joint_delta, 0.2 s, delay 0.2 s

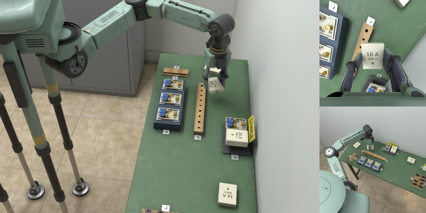R joints -50 99 83 95 -100 -96 32, 757 23 88, 1 0 -100, 97 23 1, 53. Torso joints 611. Base. Camera 502 -1036 993, 3 72 -70, 100 -4 1

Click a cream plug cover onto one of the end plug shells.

R483481468625494484754491 B500500500
